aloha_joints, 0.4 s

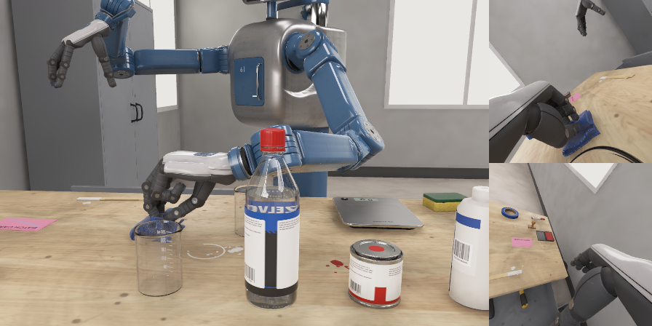R joints 86 30 -67 103 56 -97 64, 777 -63 1225, 0 0 -100, 100 0 0, 136, tips 21 -15 175, 30 148 177, 6 149 178, -18 150 173, -40 147 146. L joints 30 44 -6 66 105 -70 -73, 820 496 945, 32 -42 -85, -51 67 -53, 2, tips 22 -56 175, 34 -80 178, 7 -78 177, -14 -60 84, -31 -57 77. Torso joints 435. Camera 1197 1218 1199, -62 -76 -18, -77 63 0
[0.530, 0.769, -0.106, 1.146, 1.836, -1.224, -1.274, 0.01, 0.022, -0.056, 0.175, 0.034, -0.080, 0.178, 0.007, -0.078, 0.177, -0.014, -0.060, 0.084, -0.031, -0.057, 0.077, 1.499, 0.524, -1.166, 1.800, 0.973, -1.694, 1.109, 1.00, 0.021, -0.015, 0.175, 0.030, 0.148, 0.177, 0.006, 0.149, 0.178, -0.018, 0.150, 0.173, -0.040, 0.147, 0.146, 0.435]

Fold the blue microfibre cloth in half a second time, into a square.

[0.530, 0.769, -0.107, 1.146, 1.835, -1.224, -1.274, 0.30, 0.022, -0.036, 0.177, 0.034, -0.097, 0.178, 0.009, -0.097, 0.178, -0.014, -0.057, 0.093, -0.030, -0.056, 0.084, 1.499, 0.524, -1.166, 1.801, 0.973, -1.694, 1.109, 1.00, 0.021, -0.015, 0.175, 0.030, 0.148, 0.177, 0.006, 0.149, 0.178, -0.018, 0.150, 0.173, -0.040, 0.147, 0.146, 0.435]
